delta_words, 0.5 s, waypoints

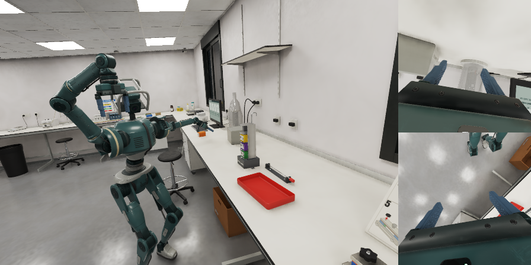R -376 71 812, 0 100 0, 53 0 85, 110. L 91 461 1942, 78 60 17, -22 1 97, 80. Base. Camera 1463, -2 24 97, 100 9 0

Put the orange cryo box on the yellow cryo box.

R right 0 L right 0 B483513533
